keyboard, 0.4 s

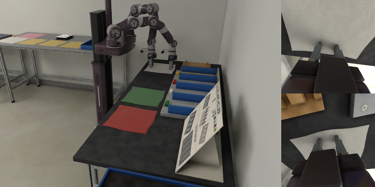R 278 713 2009, 0 100 0, -27 0 -96, 44. L 101 713 2061, 1 100 0, -27 0 -96, 43. Base. Camera 1567, 0 44 90, 100 0 0

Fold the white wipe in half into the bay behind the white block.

R> f1 x8 L> x7
